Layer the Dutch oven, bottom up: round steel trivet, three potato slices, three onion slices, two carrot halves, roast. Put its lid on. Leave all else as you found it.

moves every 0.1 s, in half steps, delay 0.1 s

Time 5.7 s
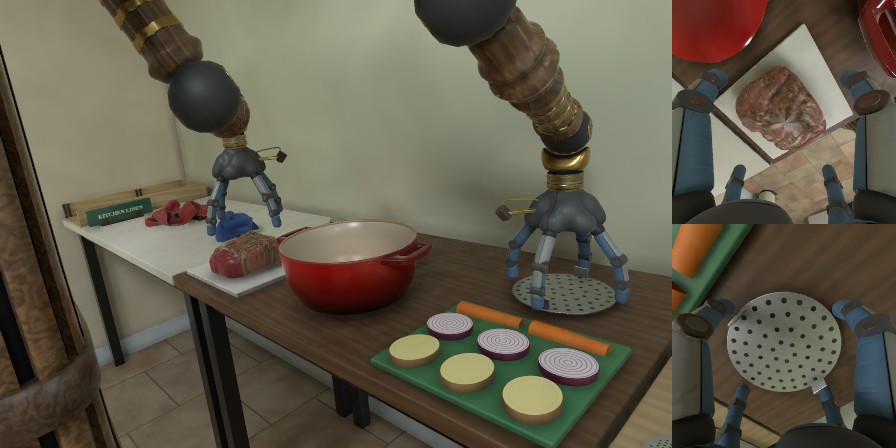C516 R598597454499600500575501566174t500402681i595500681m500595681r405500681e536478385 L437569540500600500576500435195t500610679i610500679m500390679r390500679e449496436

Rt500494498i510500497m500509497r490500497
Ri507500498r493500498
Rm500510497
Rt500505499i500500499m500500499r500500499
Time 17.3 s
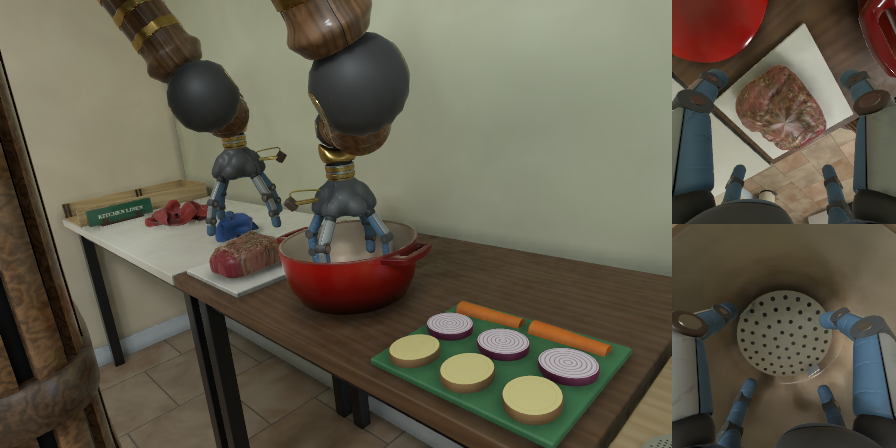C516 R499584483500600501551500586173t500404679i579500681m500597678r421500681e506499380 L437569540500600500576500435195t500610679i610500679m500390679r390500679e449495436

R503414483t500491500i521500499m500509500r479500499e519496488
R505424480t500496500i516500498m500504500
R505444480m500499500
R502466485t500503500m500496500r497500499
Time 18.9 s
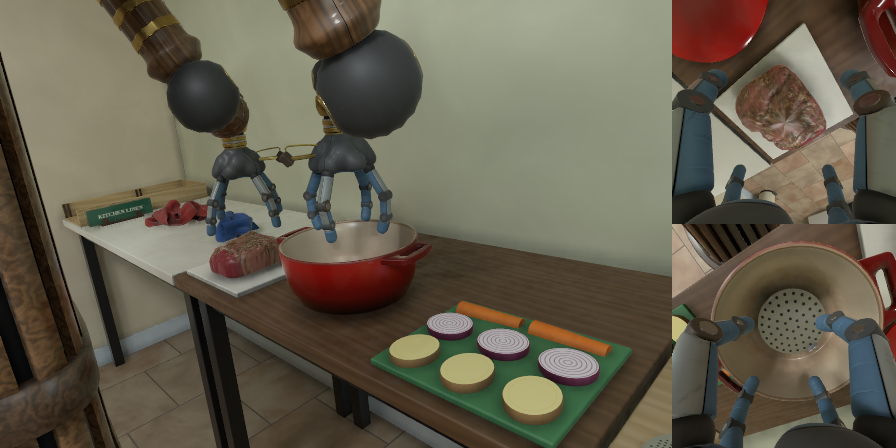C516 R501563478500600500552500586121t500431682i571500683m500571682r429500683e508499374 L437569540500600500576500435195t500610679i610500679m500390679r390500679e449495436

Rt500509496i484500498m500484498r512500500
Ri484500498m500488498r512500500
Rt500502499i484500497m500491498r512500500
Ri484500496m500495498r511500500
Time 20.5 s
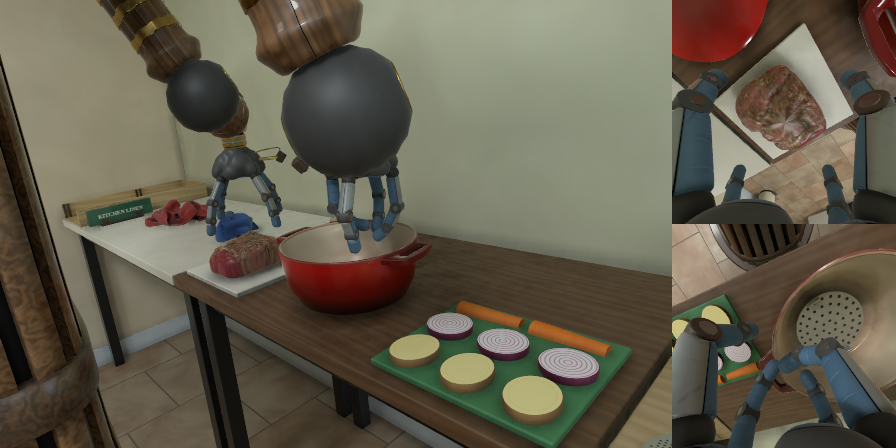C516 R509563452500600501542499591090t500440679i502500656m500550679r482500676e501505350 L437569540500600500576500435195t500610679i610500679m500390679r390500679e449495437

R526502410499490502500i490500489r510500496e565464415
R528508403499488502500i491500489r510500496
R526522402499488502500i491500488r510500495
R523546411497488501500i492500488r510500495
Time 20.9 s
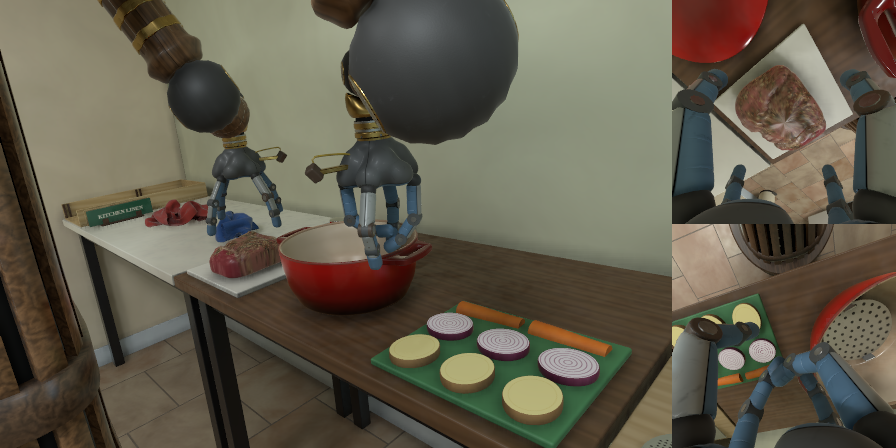C516 R515564433501600501534499594090t500440679i490500643m500550679r494500672e515497330 L437569540500600500576500435195t500610679i610500679m500390679r390500679e449496437

R520568424497488501500i493500488r510500494
R518578439499488502500i493500488r509500495
R514576453499490502500i494500487
R508560467499492502500i494500488
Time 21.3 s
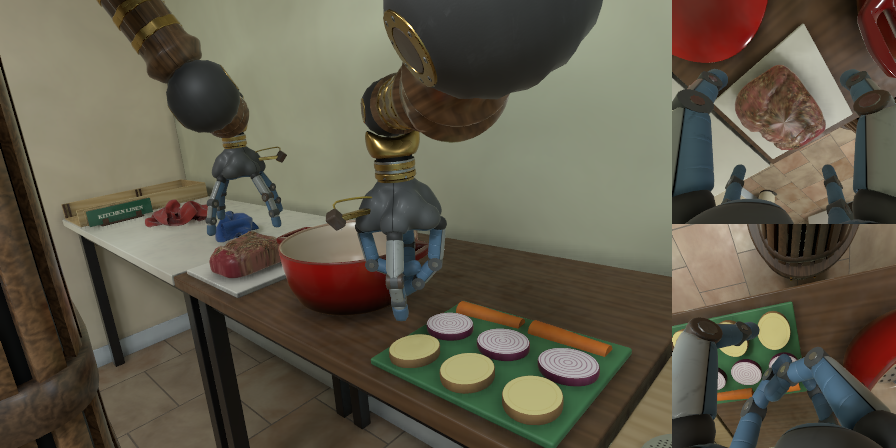C516 R520580417500600500525499597090t500440679i482500628m500550679r503500667e520490315 L437569540500600500576500435195t500610679i610500679m500390679r390500679e449496437

R503540479500494500500i495500489e496498491
R500518488i495500491
R498502496
hold
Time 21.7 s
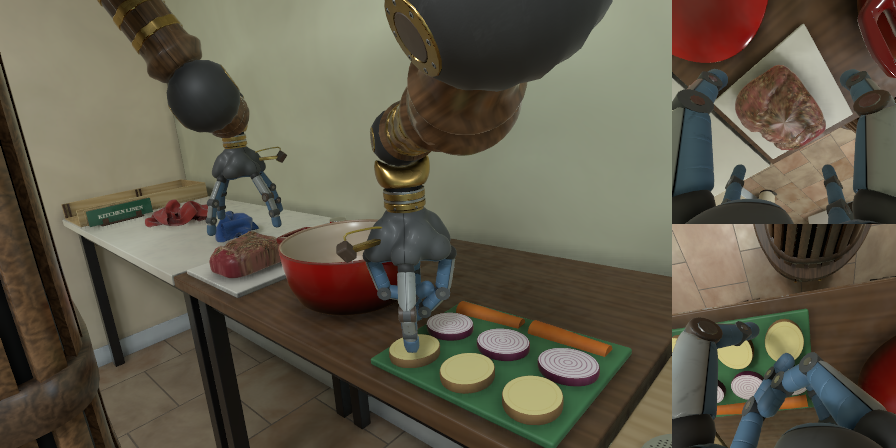C516 R521588413500600500522500598090t500440679i476500616m500550679r507500665e520489312 L437569540500600500576500435195t500610679i610500679m500390679r390500679e449495437

hold
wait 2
R497500501
R496500502
hold
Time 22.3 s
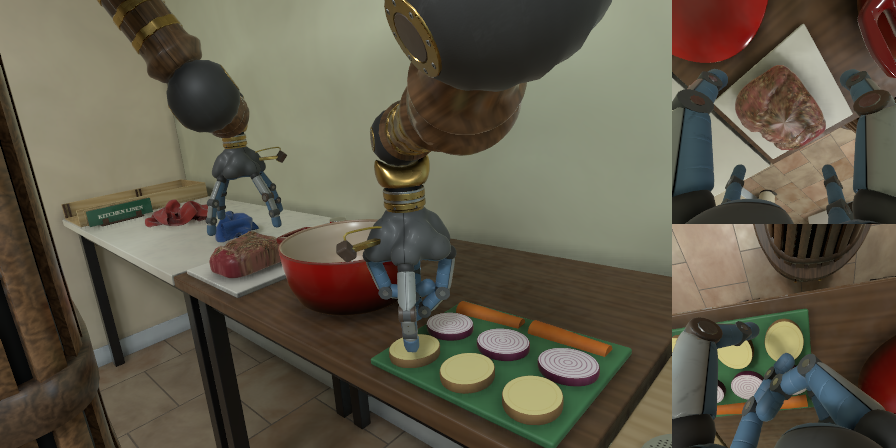C516 R521588413500600500522500598090t500440679i475500614m500550679r506500665e520489312 L437569540500600500576500435195t500610679i610500679m500390679r390500679e449495437

hold
R497500501
R497512501
R497526501
R497532501
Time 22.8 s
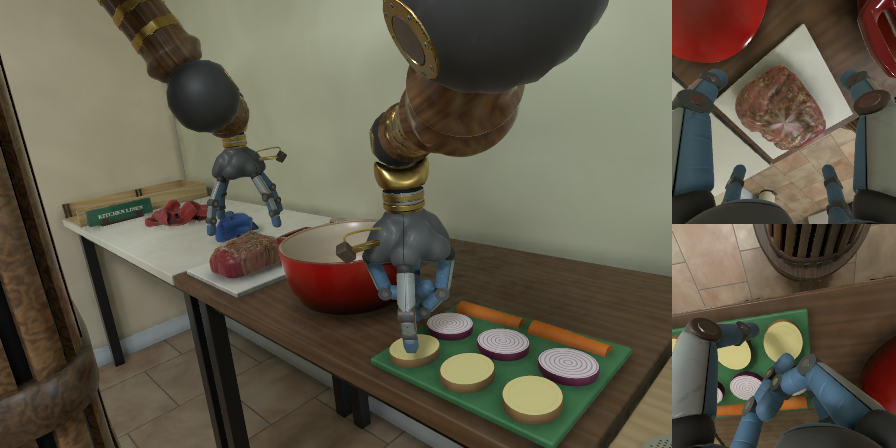C516 R521589413500600500522500598090t500440679i475500614m500550679r507500665e519489313 L437569540500600500576500435195t500610679i610500679m500390679r390500679e449495437

R497532501
R497526501
R498518499498500499500
R498508499
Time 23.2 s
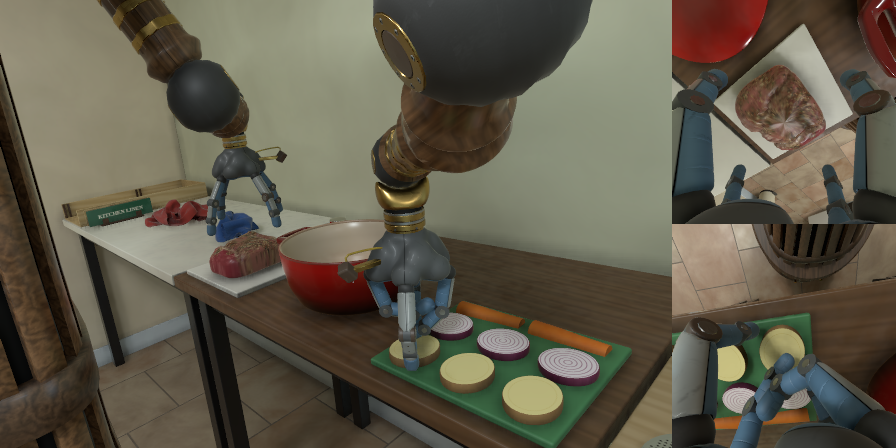C516 R520596413500600500522500598090t500440679i475500614m500550679r507500665e518491315 L437569540500600500576500435195t500610679i610500679m500390679r390500679e449495437

R497500501500500500500
R497498501
hold
Rt500512500
Rt500509502
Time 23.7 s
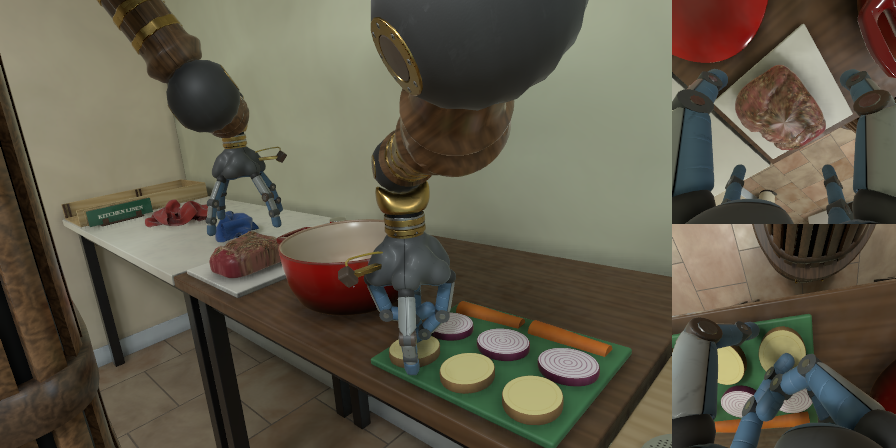C516 R520597413500600499522501597090t500440679i475500614m500550679r506500665e518491316 L437569540500600500576500435195t500610679i610500679m500390679r390500679e449495437

Rt500510501
Rt500511500
Rt500513499
Rt500511499
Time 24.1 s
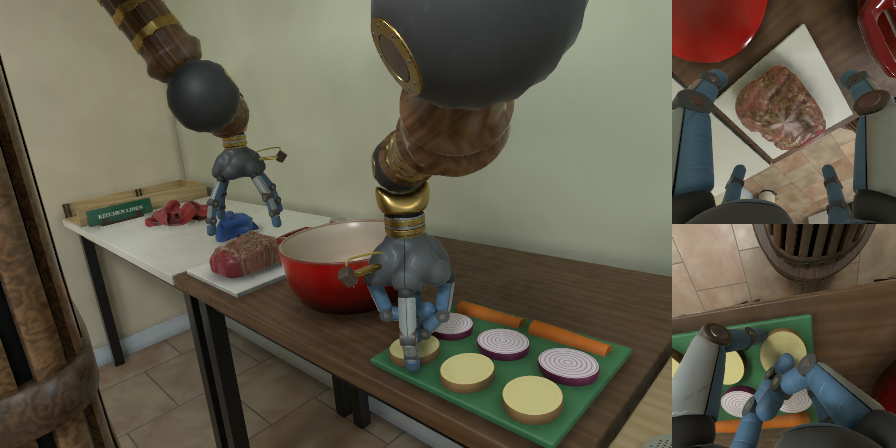C516 R520597413500600499522501598076t500454680i475500614m500550679r507500665e518491316 L437569540500600500576500435195t500610679i610500679m500390679r390500679e449495437

Rt500508499
Rt500510497m500498500
Rt500512496m500496500
Rt500513494m500493499
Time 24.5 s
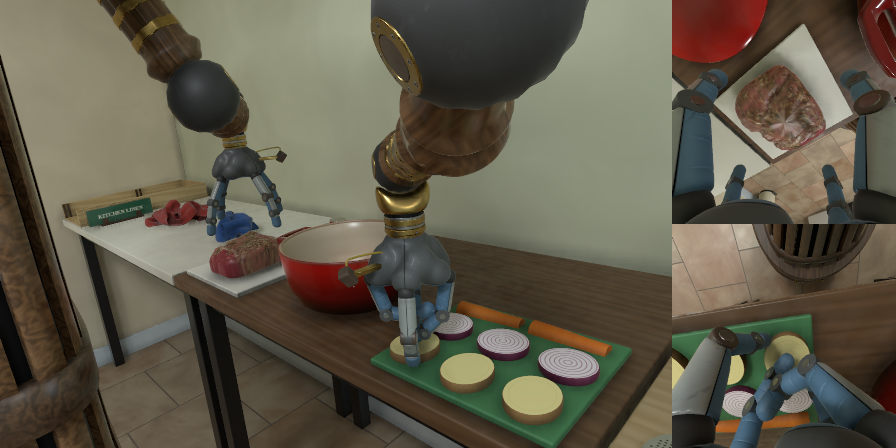C516 R520597413500600500522500598071t500463679i475500614m500553679r507500665e518491316 L437569540500600500576500435195t500610679i610500679m500390679r390500679e449495437

Rt500512494m500490499
Rm500488497
Rt500507496m500488497
hold
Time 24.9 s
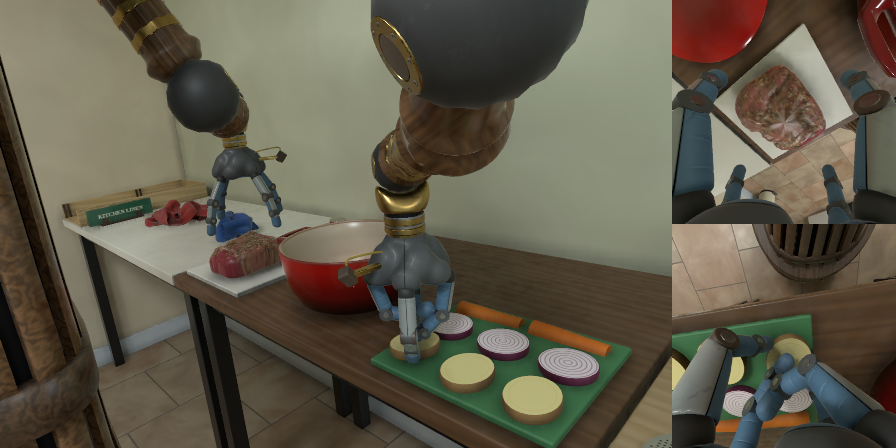C516 R520597413500600500522500598068t500467677i475500614m500555680r507500665e518491316 L437569540500600500576500435195t500610679i610500679m500390679r390500679e449495437

R498488499
R498472499500502500500
R499448502500506500500
R498424503500512500500
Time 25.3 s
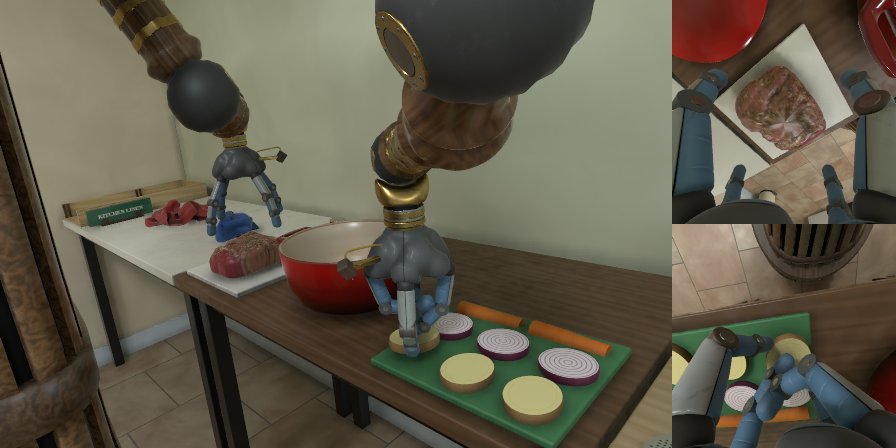C516 R520593413500600500523500597068t500466677i475500614m500554680r506500665e519491315 L437569540500600500576500435195t500610679i610500679m500390679r390500679e449495437

R495408513500520500500e491504495
R490402524500524500500e482514510
R485406545498524499500
R482418566497526501500
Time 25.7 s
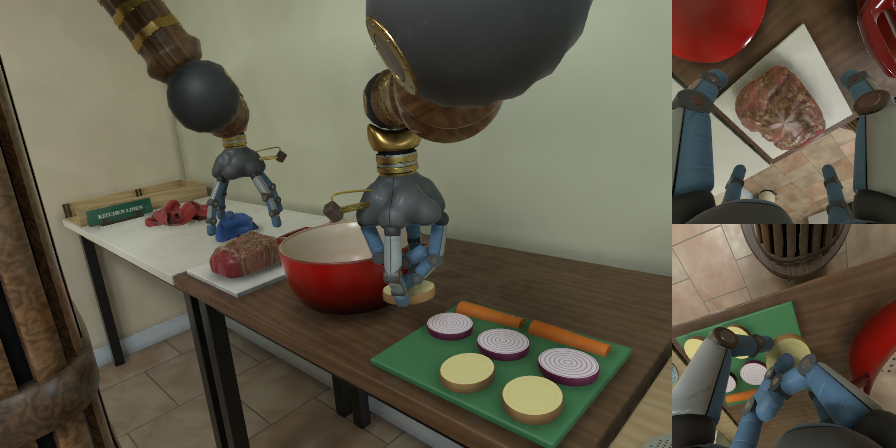C516 R520572417500600500538500593068t500466677i475500614m500554680r506500665e517491313 L437569540500600500576500435195t500610679i610500679m500390679r390500679e449496437

R476440586499526502500
R472460597500524500500
R471482595499524497500
R474496587499522497500e441538598
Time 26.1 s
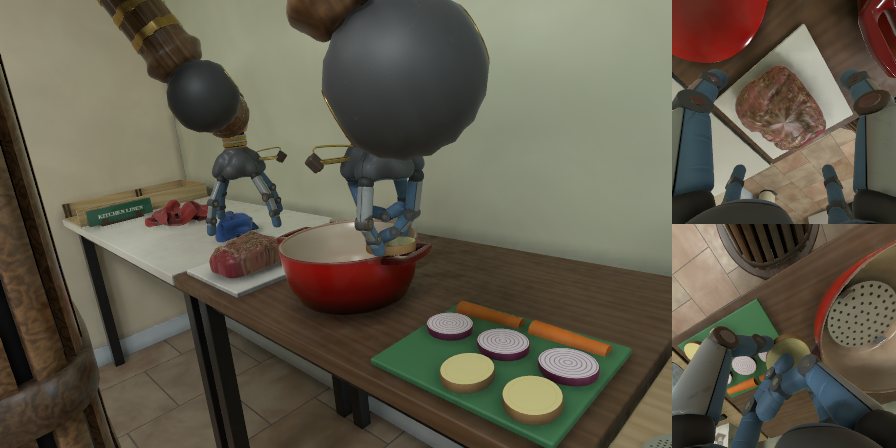C516 R515561437499600500555501584068t500466677i475500614m500554680r507500665e510499331 L437569540500600500576500435195t500610679i610500679m500390679r390500679e449495437

R475504576501518498500
R479512562501514498500e448520567
R484516551501514498500e454514554
R484520546502512497500e483504544
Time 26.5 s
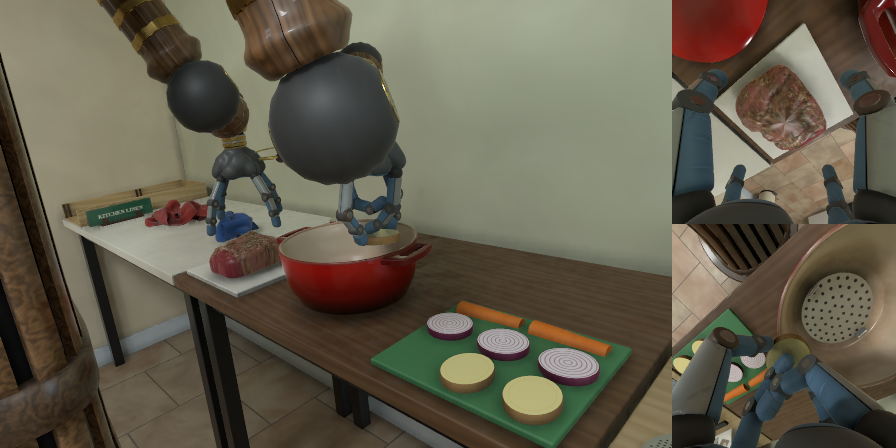C516 R510562452499600499566502575068t500466677i475500614m500554680r507500665e498506349 L437569540500600500576500435195t500610679i610500679m500390679r390500679e449496436

R485534549502514497500e524490538
R486556555503520499500e555480540
R486574555503522499500e550480544
R490590540503524499500e505494538
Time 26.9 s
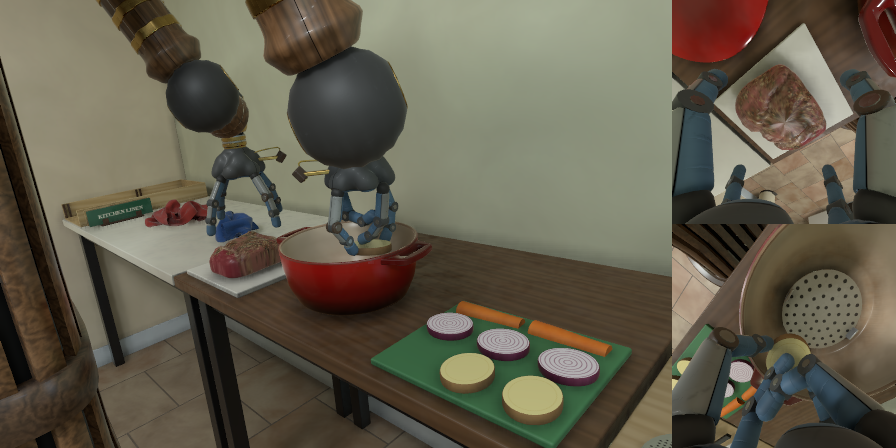C516 R507572464500600498575501566068t500466677i475500614m500554680r507500665e502504359 L437569540500600500576500435195t500610679i610500679m500390679r390500679e449495436

R491594523504522500500
R494582510504512500500
R496562502503504499500
R499540497
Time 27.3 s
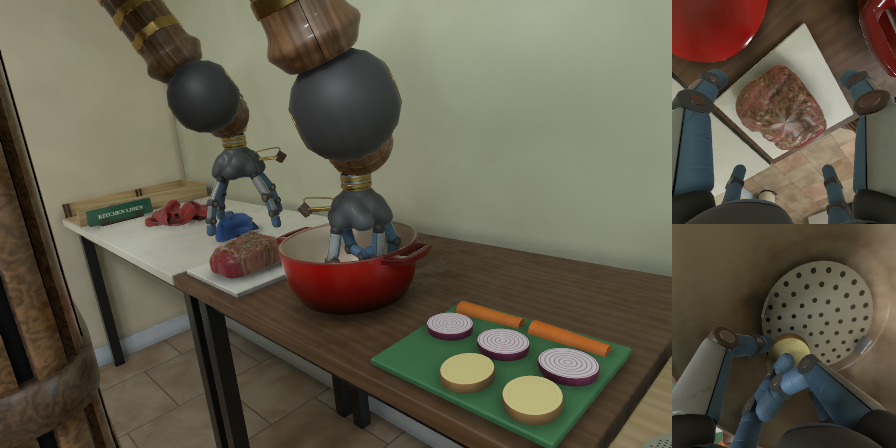C516 R506591469499600499583501556068t500466677i475500614m500554680r506500665e501504367 L437569540500600500576500435195t500610679i610500679m500390679r390500679e449495436

R499524497
hold
hold
hold
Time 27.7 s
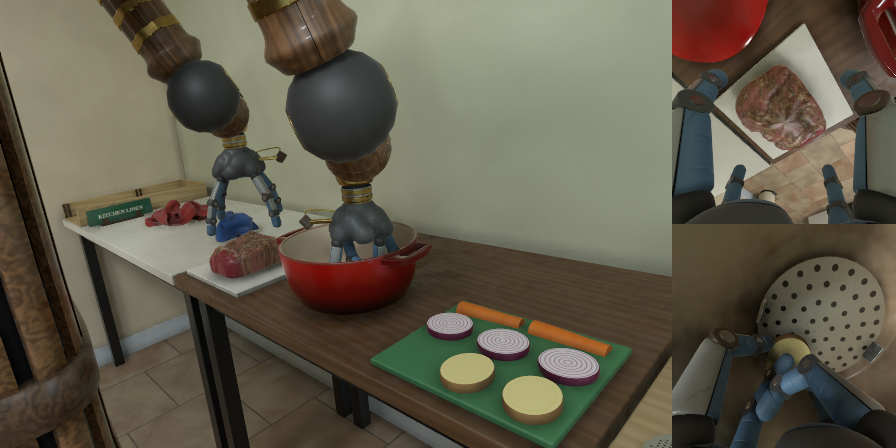C516 R506596469500600499583501556068t500466677i475500614m500554680r507500665e500504367 L437569540500600500576500435195t500610679i610500679m500390679r390500679e449495436

hold
hold
R500500496
hold
hold
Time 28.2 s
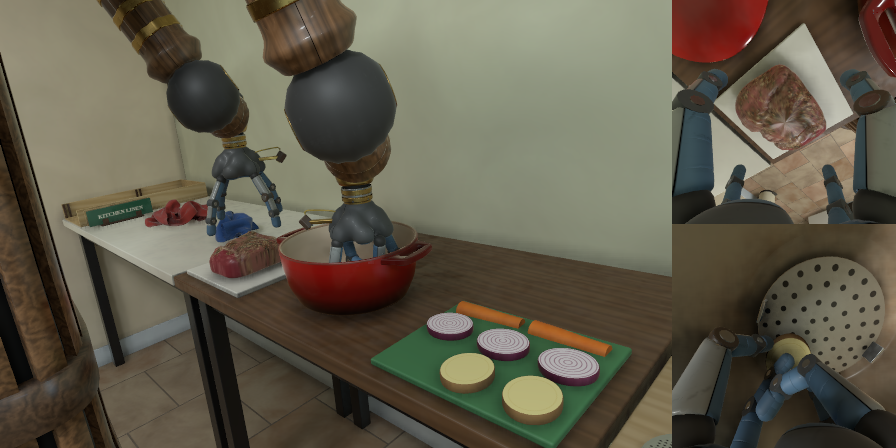C516 R506596469500600500583501556068t500466677i475500614m500554680r506500665e500504367 L437569540500600500576500435195t500610679i610500679m500390679r390500679e449495436

Rt500491500m500495499
Rt500492498m499492498
Rm499489497
R501498498t500493497m499490497
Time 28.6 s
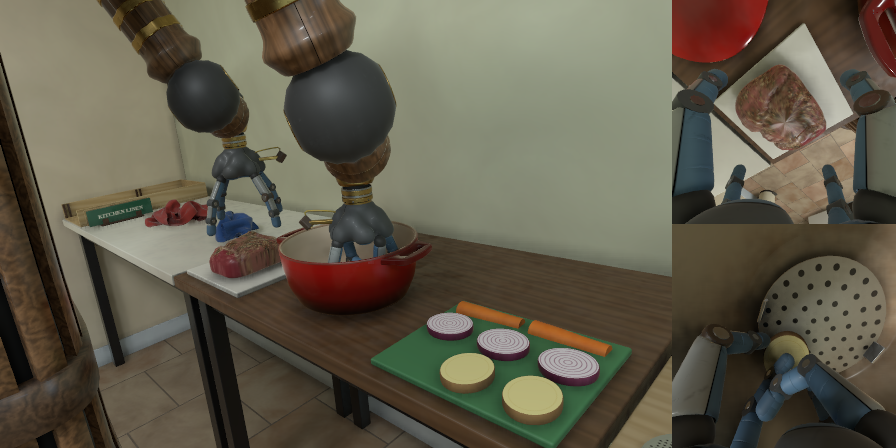C516 R506596469500600500583501556071t500459676i475500614m500549679r507500665e500504367 L437569540500600500576500435195t500610679i610500679m500390679r390500679e449496436

Rt500491498m499493498
Rt500489500m500497500
Rt500484502m501503502
Rt500491503m501506502
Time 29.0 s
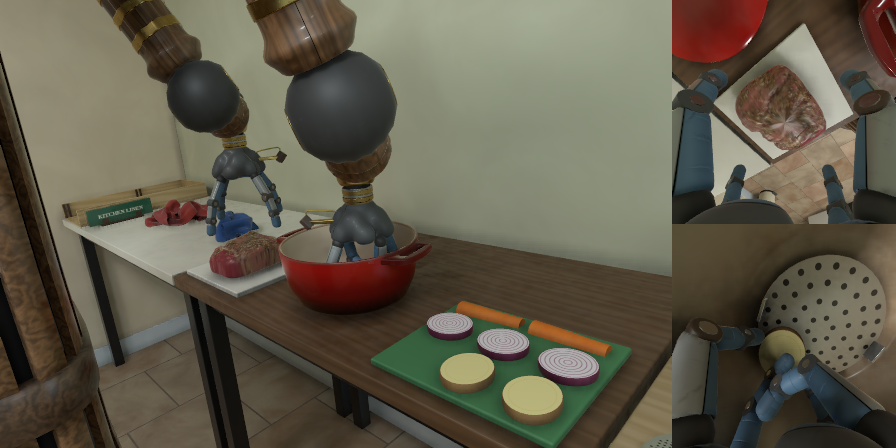C516 R506596469500600500583501556076t500448674i475500614m499543677r507500665e500504367 L437569540500600500576500435195t500610679i610500679m500390679r390500679e449495436

Rt500496503m501506502
hold
Rt500501502m500502500
Rt500500501
R499496497
